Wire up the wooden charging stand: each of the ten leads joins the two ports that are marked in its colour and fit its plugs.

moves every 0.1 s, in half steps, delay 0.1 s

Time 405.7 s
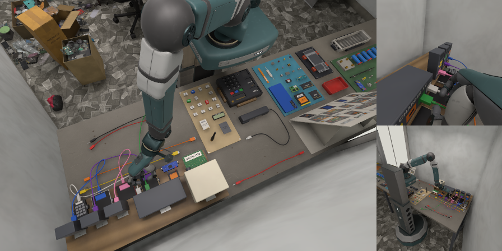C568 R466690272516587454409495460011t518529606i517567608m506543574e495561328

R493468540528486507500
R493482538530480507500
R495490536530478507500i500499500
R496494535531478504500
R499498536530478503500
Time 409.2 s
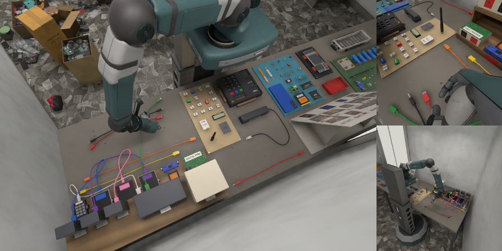C568 R466706344492570571575551457010t518529607i517565608m506543574e475575340

R504516535498478471500
R504516535497478470500
R505514536494480469500
R504514535493482470500
R504514535493484470500
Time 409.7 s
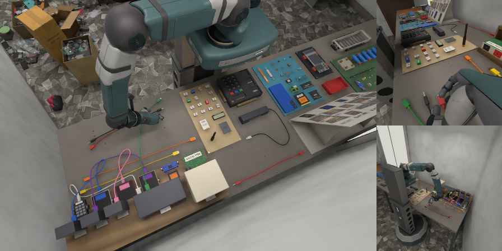C568 R467710354499575567593526473010t518529607i517565608m506543574e469585344

R502514533491484472500
R501514532490486470500
R503514530491488472500
R502508519494494482500
hold
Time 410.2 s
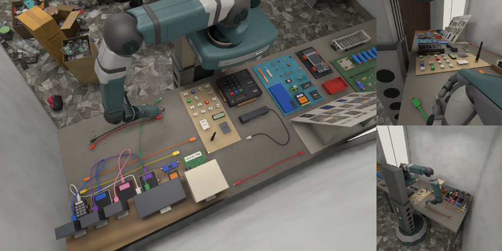C568 R467714362511579560598500482010t518529607i517565608m506543574e464593349

hold
hold
R504506519503508500500t500499500i500501500
R508510541506516501500
R510512553507520500500
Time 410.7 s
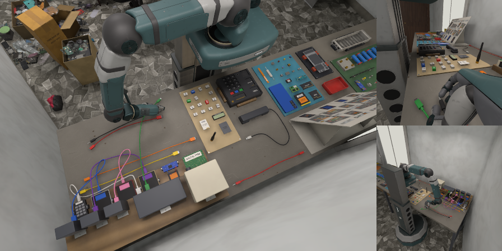C568 R469715366515578561597500477011t518529607i518566608m506543574e462594353

R510514550508520497500
R508524537506516498500
R504532525504512499500
R502530513
R502524503
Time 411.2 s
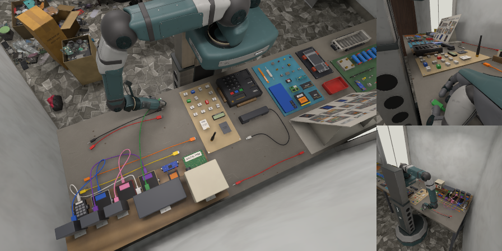C568 R471721375525574562593500464011t518528607i518566608m506543574e458601361

R502514499
hold
Rt499500500
hold
Rt499505500i500496500
hold
Ri500496500
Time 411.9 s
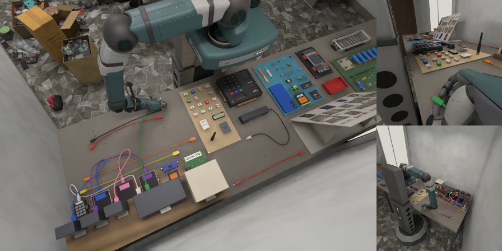C568 R471723375524574562593500464009t518530606i518564607m506543574e458603361

Ri500496500
Ri500496501
Rt499502500i500496501
Rt499497500i500496500
Rt500499499i500499499
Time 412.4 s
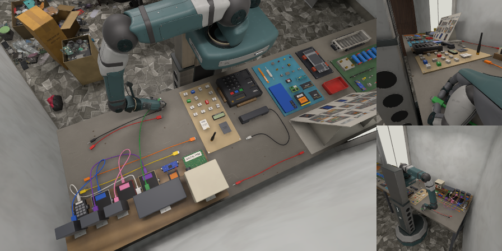C568 R471723375524574562593500464003t518533606i518559608m506543574e458603361

Rt500502498i500498498m500500498
Rt500503499m500500497
R499500498
Rt500502500i500498500m500500497
Rm500500497
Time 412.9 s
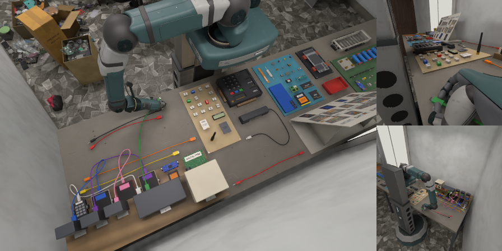C568 R471723375524574562593500464002t518534605i518558607m506544572e458603361

Rt500501500i500499500m500500497
Ri500498500m500500497
R500500500492496503500
R500500500485490506500
R501500502480486507500
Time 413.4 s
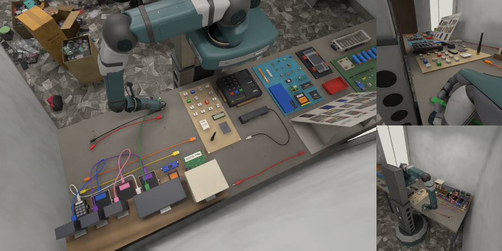C568 R471723375522577560594500466002t518534606i518558608m507544567e458600361

R501500502478484507500t500502500
R501500502478484507500
R500502500479484506500
R502504499481484504500
R500506500484486502500
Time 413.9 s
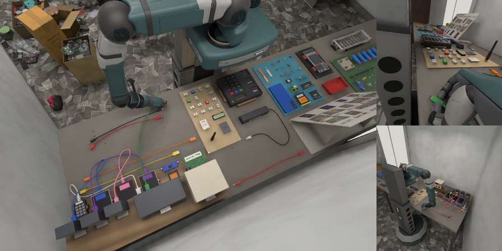C568 R470723375509589545598500480002t518534606i518558607m507544567e459592361

R500508500491492502500
Rt499502499i500497499
hold
Rt499503499m500501498
Rt500505498i501495498
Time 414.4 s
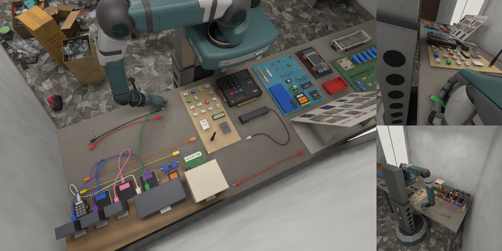C568 R470723375506591540599500485002t519534606i518558607m507544567e459591362

Rt500512495i502489495m500500499
Rt502519489i504482489
Rt502522487i504480487m500500499
Rm500501498
hold
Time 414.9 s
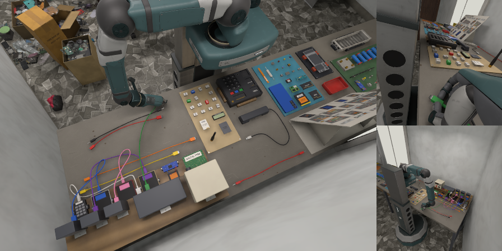C568 R470723375506591540599500485001t519535606i519558607m507544565e459591362

Rm500501498
Ri504480487
hold
R500502497
R498480487502498503500
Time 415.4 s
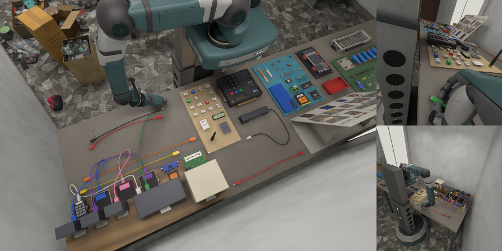C568 R470723375506591540599500485002t518535606i519558607m507545563e459591362

R495454474506500508500
R495448464510506517500t502518489i504483488m500500499
R498458457514512525500t501514492i503486491m500500498
R498472454513516528500t501510495i502490494
R499482456513518528500
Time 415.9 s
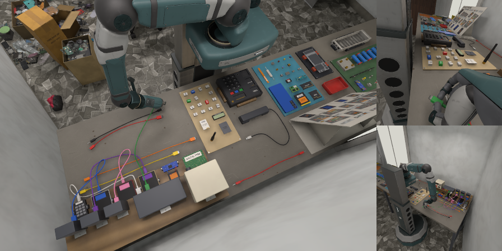C568 R469713366495588548597517481002t518535606i518558608m507545562e465578353

R499488458512522529500m500500501
R497490460509524528500
R498492461506524528500
R498492461505524526500
R497492462502526526500
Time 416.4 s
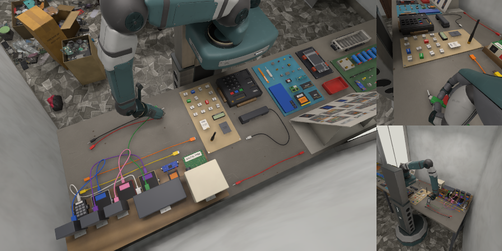C568 R468709354484580558583543464002t518535606i518558608m507545562e473571345

R496492465501528524500
R495492466500528523500
R493492468497528522500
R494492469496530521500
R496494471496530521500
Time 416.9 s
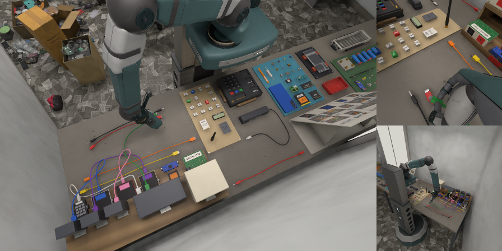C568 R467707344482576563559559445002t518535606i518558608m507545562e478566342

R494496472494530519500
R492496473493532518500
R494496475493532518500
R494496475492532516500
R494496475489532516500
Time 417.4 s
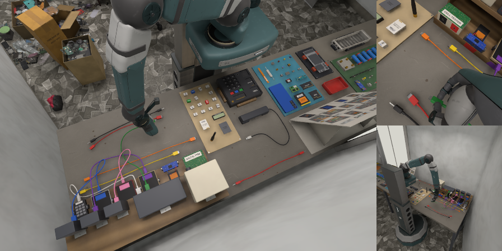C568 R466706337488577563529563428002t518535606i518558608m507545562e481563341

R492496476489532516500
R492494476488532514500
R491494474487532512500
R491492474487532512500
R491490474487532510500
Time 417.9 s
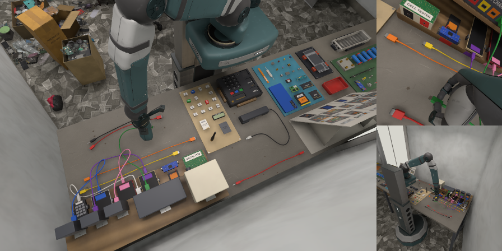C568 R464705329496582557496556418002t518535606i518558608m507545562e483560341

R490488473486532511500
R487484472484532509500
R484480472483532508500
R483476470483532508500
R479468468482532506500
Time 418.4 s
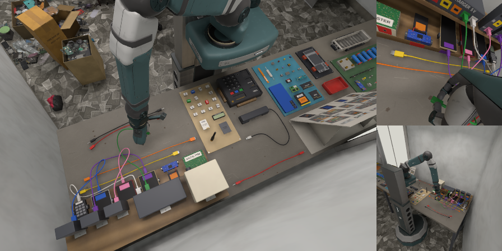C568 R461700321505590544466543416002t518535606i518558608m507545562e485556342

R475462466482532506500
R474462465482532506500
R472462463481530504500
R472462463479530506500
R471462462478530504500
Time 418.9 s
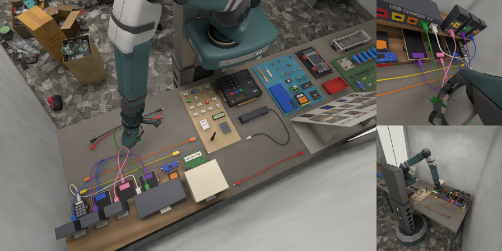C568 R454691311511596525440527425002t518535606i518558608m507545562e488550344

R468464457477530502500
R463466450477530502500
R458472444477528502500
R452474433476526501500
R446482425476524501500i502489493
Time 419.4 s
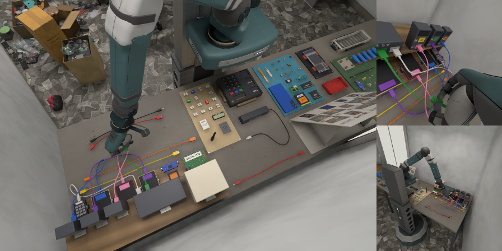C568 R444682297512599501420510440002t518535606i518558608m507545562e489549344

R443486420476522501500
R442490419476522501500t502513493i503487492
R440492417474520499500t502515491i503485490
R444500415476518498500t502518490i504483489
R450510413479516496500t502520488i504482487
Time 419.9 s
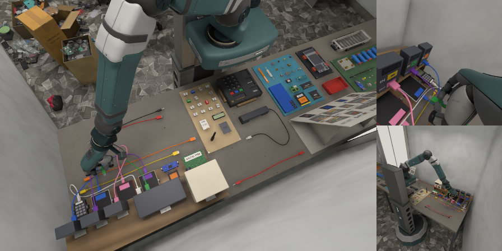C568 R428678273511597477410500457002t518535606i519557608m507545562e485560338

R464524415485510496500t503522487i504480485
R479534418488504497500t503521486
R494534429492500499500
R506528445497496500500
R507516470
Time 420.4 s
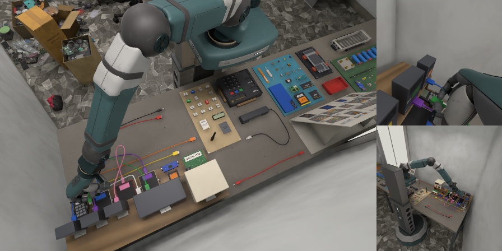C568 R422685251513593466407499463002t518535606i519557608m507545562e483577330

R503504490498498501500t502520488i504481486
Rt502516491i503484489m500500499
Rt501512494i502488492m500500498
Rt501509495i502490493m500500499
hold
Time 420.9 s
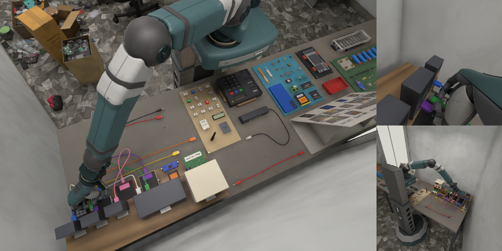C568 R422686249513593465408498461001t518535606i522557608m507546561e484578329

Rm500500501
hold
hold
hold
hold
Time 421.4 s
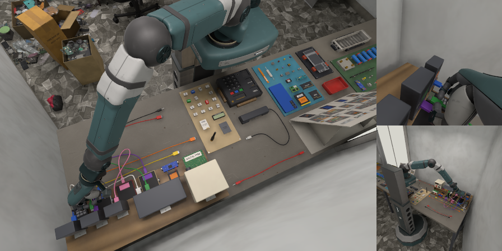C568 R422686249513593465408498461002t518534606i520557607m507546562e484578329

hold
R502500496496502501500
R504502492492502503500
R502502493492502503500
R502502496494502502500
hold
